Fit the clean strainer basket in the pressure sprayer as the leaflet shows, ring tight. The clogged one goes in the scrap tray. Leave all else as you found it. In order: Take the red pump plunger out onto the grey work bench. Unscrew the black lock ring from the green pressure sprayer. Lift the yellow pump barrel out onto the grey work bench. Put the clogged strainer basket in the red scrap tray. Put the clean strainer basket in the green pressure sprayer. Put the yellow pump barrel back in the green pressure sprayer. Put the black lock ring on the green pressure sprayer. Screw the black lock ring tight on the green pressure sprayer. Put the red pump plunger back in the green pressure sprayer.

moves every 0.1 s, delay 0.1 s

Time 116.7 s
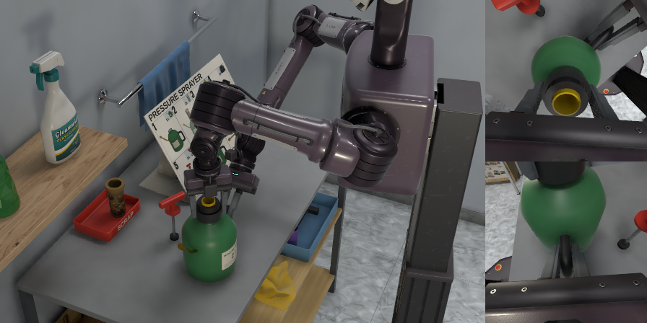C537 R491834636468567433410500543016e553735721 L482814617501600500600499505066e491699558

L500499500500532500500e501499504
L501499500500524501500e499504500
L500499500500518500500
L501499500500516500500e500501502
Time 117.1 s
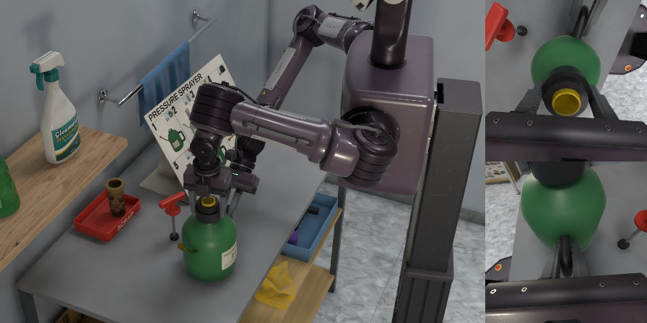C537 R491834636468567433410500544016e553735722 L482815617501600500595499469066e491699558

L501499500500517500500
L501499500501517500500
L502499501501515500500
L502499501501514500500
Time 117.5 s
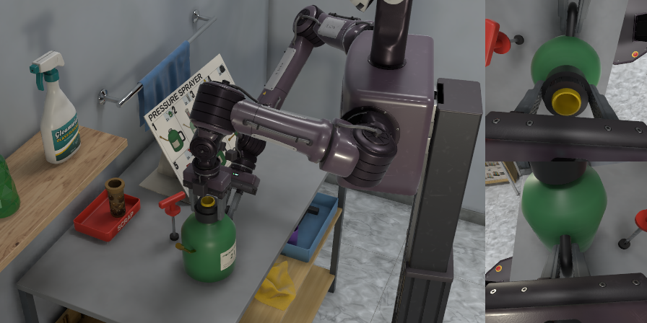C537 R491834636467567433411501545016e553735722 L481815617500600499588500452066e492698559

L503499500501514500500e499503499
hold
hold
hold
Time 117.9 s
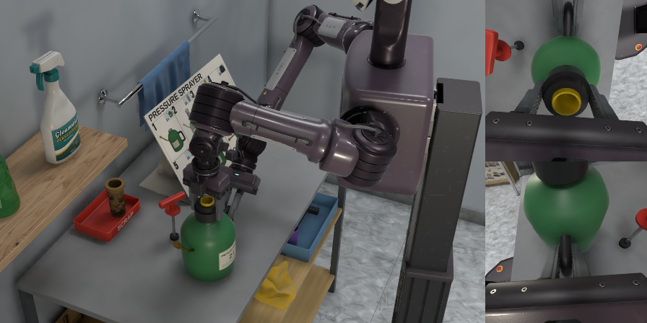C537 R492834636467567433411501545017e553735722 L481815617500600500584500446065e491699558

R498499500501498501527 L504499499500506499525
hold
hold
L503499499500505500500
hold
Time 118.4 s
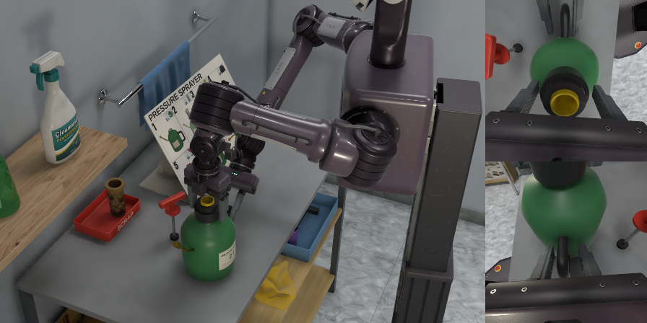C537 R491834636467567433410500544044e553735722 L482814617500600500582500442090e491698559

hold
R504495503 L501493498
R507487511 L501481499
R510482517 L501472499
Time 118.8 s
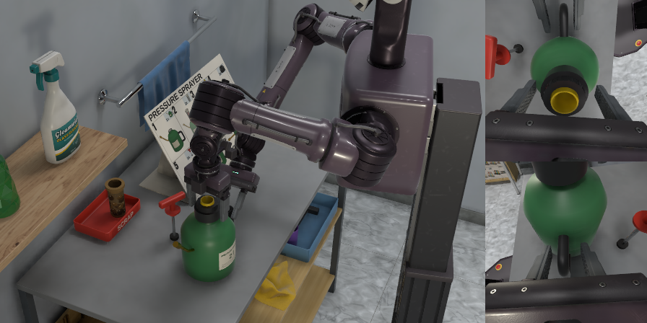C537 R492832638468567433410500543044e555733723 L482811617500600500581500441090e492696558

R511481519 L502471499501499500500
R509482519502503497500 L501475500501495500500
R505484518505507494500 L498480503502490501500
R501486519507510492526 L496484506503486502520
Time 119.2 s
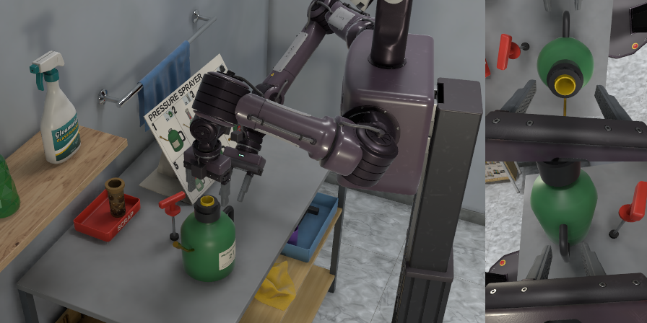C537 R496824647467571437412502548044e564727728 L482800618499600502585501448090e493690554

R498487520509512491500 L493487510504484502500
R494488520509513492500 L492491514504483502500
R491489520509514492500 L491495514504482502500
R489490519509514493500 L490498514504483502500
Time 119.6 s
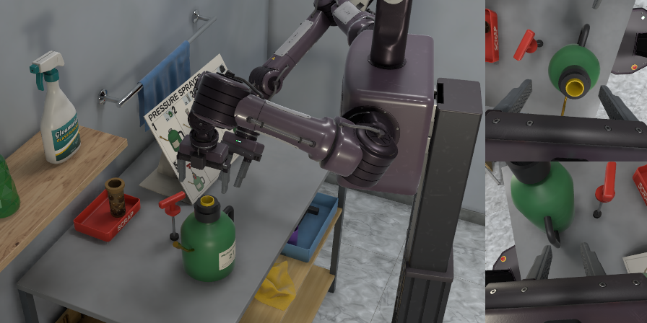C537 R493819657466582454424506565056e567722729 L478796624495600507596507472110e493691554

R487492518508514494500 L490500513505483502500
R487492518508513494500 L490502512505483502500
R487491518508513495500 L488503511505483501500
R490491516507511497500 L489505510506483501500
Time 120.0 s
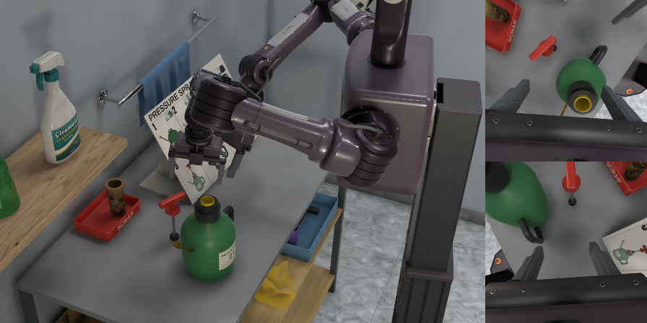C537 R487815666466590471440503580070e563720728 L472797630491599512600509499110e492695555

R493492513505508498500 L489506510506483501500
R497495508503505498500 L488508508506483501500
R499497503502503499500 L488509507506483500500
R500498499501501500500 L488510506506484500500
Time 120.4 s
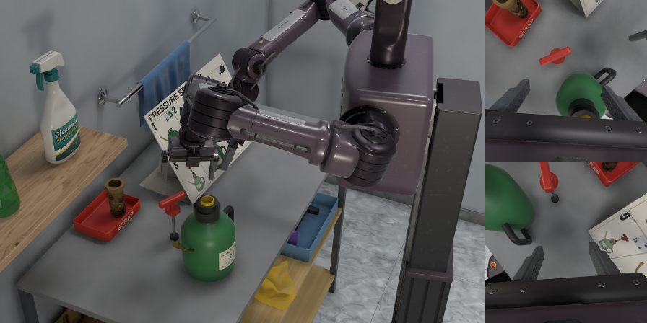C537 R485813670466592479448500585070e561718727 L467800635486598517596509526110e490701556

R501499498 L489511505506484500500
L490512504507484500500
L490513504507483500500
L492514504506485499500
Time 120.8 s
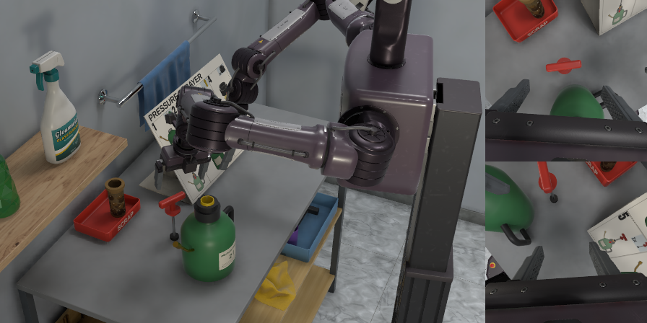C537 R485813670466592479448500585070e561718727 L461806637482596523586505551110e489708555

L494514504505487499500
L496514503504490500500
L497515503503495500500
L498512502
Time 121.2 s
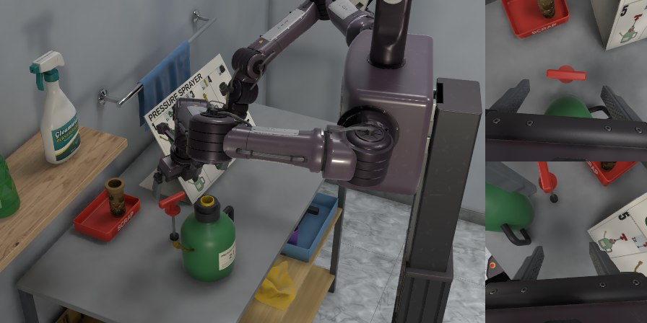C537 R485813670466592479448500585070e561718728 L459813639479594525578500563110e489715556

hold
L501500499
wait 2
L501499499
hold
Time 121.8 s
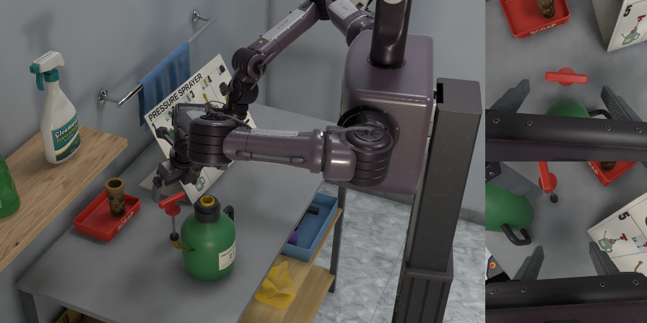C537 R485813670466592479448500585070e561718728 L459815640479594526578500563110e489716556

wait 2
L499511503
L497523506500499500500
L495530507e504519520
Re496497499 L494529507
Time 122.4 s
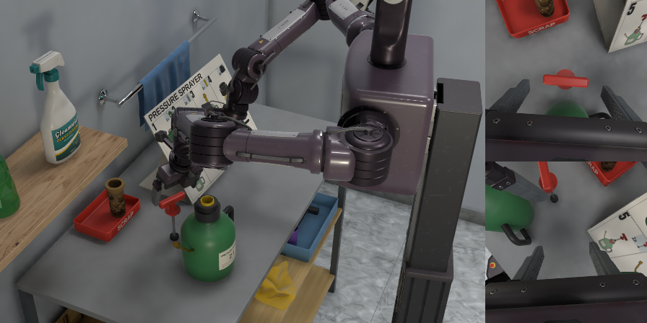C537 R485813670466592479448500585070e561719728 L457822642479594525577500564110e490721562

L495523506
L497516503
L500508500
L501501499
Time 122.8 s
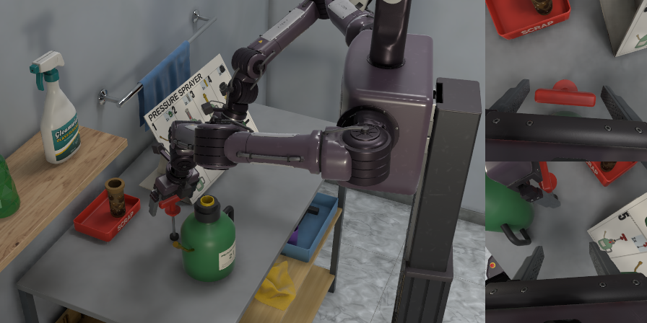C537 R485813670466592479447500585070e561717727 L455832645479595525577500564110e491726566

hold
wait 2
L501499499500500500460
L501499499500500500460
L501499499500500500460
